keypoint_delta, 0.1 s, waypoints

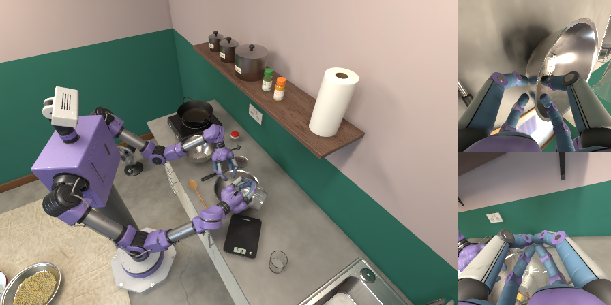R 105 935 688, 66 12 74, 32 85 -42, 8, tips 0 -12 175, 11 -3 176, -1 15 176, -13 5 177. L -6 1144 900, 25 81 -54, 88 -42 -22, 43, tips 0 31 179, 31 0 179, 0 -31 179, -31 0 179. Camera 1248, 0 72 69, 100 0 0

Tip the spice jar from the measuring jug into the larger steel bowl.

R507496473512513489500503499t501527478i473519479m516470478r530477477 L497500507498502504506498501t500500500i499500499m500500500r499500500
